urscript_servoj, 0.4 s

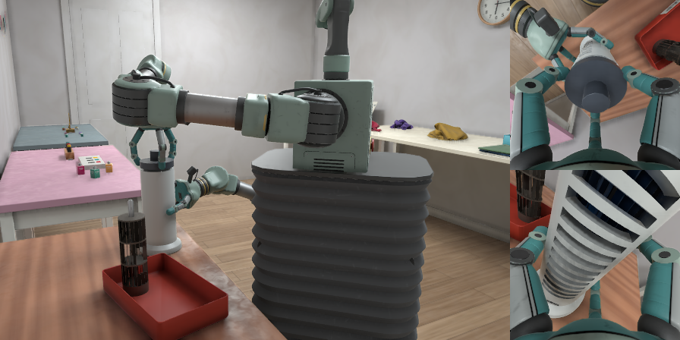R joints 20 15 -32 106 -128 46 -137, 515 61 862, 46 87 -14, 88 -47 0, 112, tips 0 -77 146, 50 29 147, -50 29 146. L joints 96 22 -80 95 -129 127 162, 495 72 996, 0 0 -100, -68 74 0, 84, tips 0 51 146, 42 -25 146, -44 -25 146. Torso joints 312. Base. Camera -80 1092 1224, 27 -94 -22, -96 -28 0
servoj([0.3472, 0.2685, -0.5567, 1.8575, -2.2298, 0.8048, -2.3969]) # right
rq_move(53) # right
set_thumb([0.000, -0.077, 0.146]) # right
set_index([0.050, 0.029, 0.147]) # right
set_middle([-0.050, 0.029, 0.146]) # right
servoj([1.6696, 0.3803, -1.3974, 1.6589, -2.2518, 2.2192, 2.8230]) # left
rq_move(105) # left
set_thumb([0.000, 0.051, 0.146]) # left
set_index([0.042, -0.025, 0.146]) # left
set_middle([-0.044, -0.025, 0.146]) # left
set_torso([0.312])
set_base([0.000, 0.000, 0.0000])

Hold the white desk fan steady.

rq_move(85) # right
set_index([0.044, 0.025, 0.147]) # right
set_middle([-0.045, 0.026, 0.146]) # right
servoj([1.6947, 0.3848, -1.4389, 1.6610, -2.1969, 2.1601, 2.5373]) # left
rq_move(131) # left
set_thumb([0.000, 0.015, 0.137]) # left
set_index([0.000, 0.001, 0.127]) # left
set_middle([0.000, 0.003, 0.127]) # left
set_base([0.000, 0.000, -0.0002])
